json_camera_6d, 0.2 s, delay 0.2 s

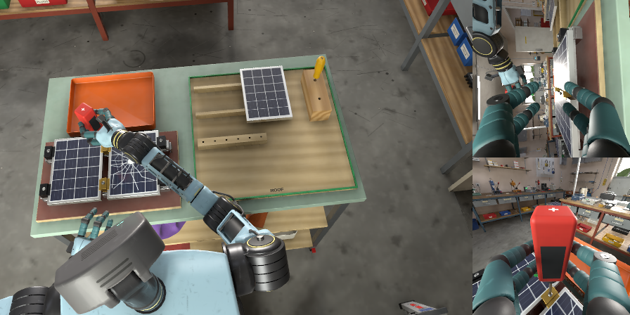R -445 -107 1193, -79 -38 49, 57 -75 34, 34, tips 19 -24 130, 19 26 131, -19 25 131, -19 -25 131. L -402 181 1164, 25 -79 56, -4 56 82, 36, tips 19 26 131, 19 -26 131, -19 -26 131, -19 26 131. Base. Camera 2145, 1 -45 -89
{"right": {"position": [-0.445, -0.107, 1.193], "rotation": [-0.231, -0.548, -0.804, 0.570, -0.746, 0.344], "gripper": 0.034, "thumb": [0.019, -0.024, 0.130], "index": [0.019, 0.026, 0.131], "middle": [-0.019, 0.025, 0.131], "ring": [-0.019, -0.025, 0.131]}, "left": {"position": [-0.402, 0.181, 1.164], "rotation": [0.967, 0.230, -0.110, -0.041, 0.565, 0.824], "gripper": 0.036, "thumb": [0.019, 0.026, 0.131], "index": [0.019, -0.026, 0.131], "middle": [-0.019, -0.026, 0.131], "ring": [-0.019, 0.026, 0.131]}, "base": [0.000, 0.000, 0.000]}

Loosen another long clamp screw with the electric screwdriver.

{"right": {"position": [-0.370, -0.127, 1.174], "rotation": [-0.224, -0.553, -0.803, 0.599, -0.728, 0.334], "gripper": 0.020, "thumb": [0.019, 0.013, 0.108], "index": [0.019, -0.027, 0.091], "middle": [-0.019, -0.028, 0.091], "ring": [-0.019, 0.027, 0.091]}, "left": {"position": [-0.402, 0.180, 1.164], "rotation": [0.967, 0.231, -0.109, -0.042, 0.565, 0.824], "gripper": 0.036, "thumb": [0.019, 0.026, 0.131], "index": [0.019, -0.027, 0.131], "middle": [-0.019, -0.027, 0.131], "ring": [-0.019, 0.027, 0.131]}, "base": [0.000, 0.000, 0.000]}
